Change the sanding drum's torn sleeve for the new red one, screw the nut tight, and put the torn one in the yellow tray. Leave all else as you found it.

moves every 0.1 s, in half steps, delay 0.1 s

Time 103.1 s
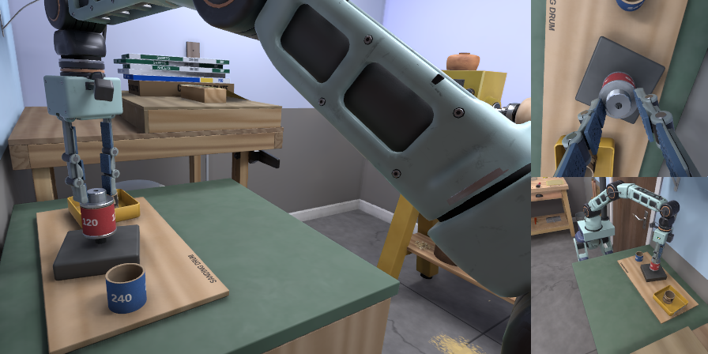C516 R426549393500600500460500408041e496480340

R500500500500382500500
R500500500500380500500
R500500500499384501500
R499502499499384501500
R501500501500382500500
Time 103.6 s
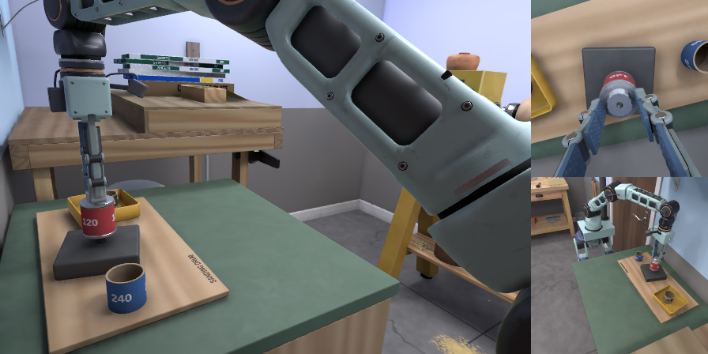C516 R426549393500600500565500424041e498481343

R500500500500380500500
R500500500500380500500
R500500500500384500500
R500500500500382500500
R500500500499384501500
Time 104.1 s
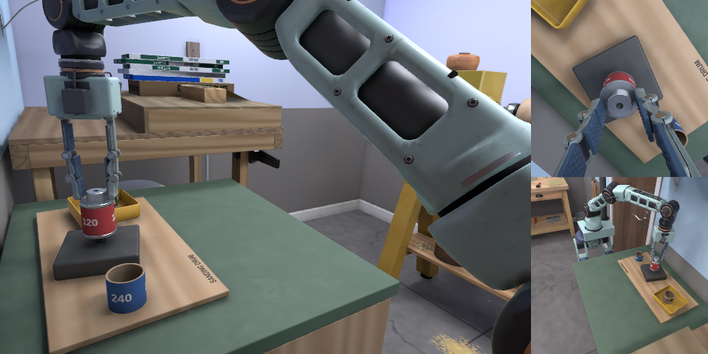C516 R426549393500600500596500526041e500482346

R501500501499394501486
R501500501500436500500
R499502499500480500500
hold
R500502500500512500500
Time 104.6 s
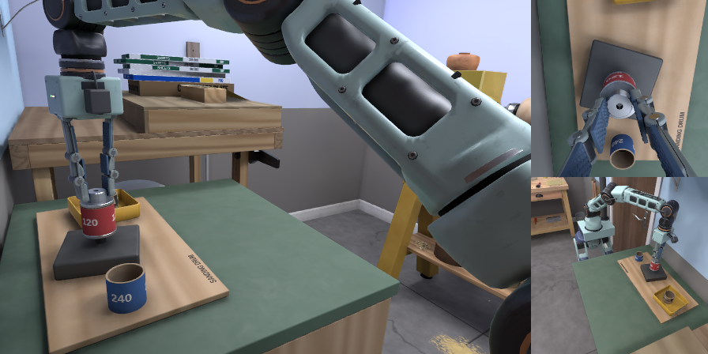C516 R426549393500600500563500577031e502483348

R500502500500556500500
R500502500500598500500
R500502500500614500500
R499500499500616500500
R499500499501618499500
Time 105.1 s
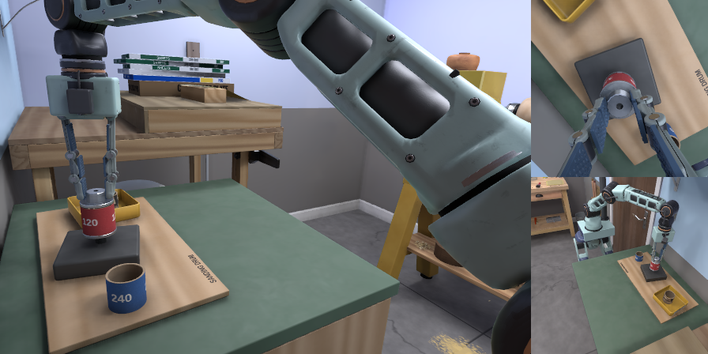C516 R426549393500600500599500515031e501482347

R499500499501616499500
R499500499500616500500
R499500499500620500500
R499500499500616500500
R499500499500618500500
